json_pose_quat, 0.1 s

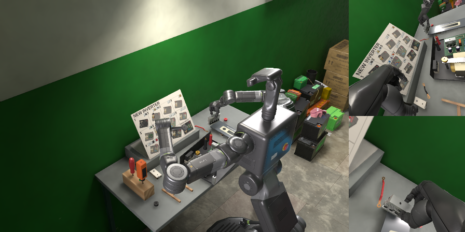R 503 -243 119, 0 0 -100, 99 -14 0, 7, tips 15 31 124, 16 61 125, 7 45 62, -10 42 56, -22 42 51. L 371 299 271, 0 0 -100, -70 71 0, 42, tips 15 -8 124, 14 -85 125, 7 -44 75, -10 -40 66, -21 -39 60. Base. Camera -608 1187 1375, 59 -56 -57, -69 -72 -1
{"right": {"position": [0.503, -0.243, 0.119], "rotation": [0.002, 0.756, 0.655, 0.000], "gripper": 0.007, "thumb": [0.015, 0.031, 0.124], "index": [0.016, 0.061, 0.125], "middle": [0.007, 0.045, 0.062], "ring": [-0.010, 0.042, 0.056], "little": [-0.022, 0.042, 0.051]}, "left": {"position": [0.371, 0.299, 0.271], "rotation": [0.001, 0.378, -0.926, 0.002], "gripper": 0.042, "thumb": [0.015, -0.008, 0.124], "index": [0.014, -0.085, 0.125], "middle": [0.007, -0.044, 0.075], "ring": [-0.010, -0.040, 0.066], "little": [-0.021, -0.039, 0.060]}, "base": [0.000, 0.000, 0.000]}

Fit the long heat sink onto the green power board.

{"right": {"position": [0.485, -0.231, 0.120], "rotation": [-0.001, 0.702, 0.712, -0.001], "gripper": 0.000, "thumb": [0.018, 0.057, 0.113], "index": [0.020, 0.034, 0.113], "ring": [-0.010, 0.042, 0.057], "little": [-0.021, 0.042, 0.051]}, "left": {"thumb": [0.015, -0.007, 0.124], "little": [-0.021, -0.039, 0.059]}}
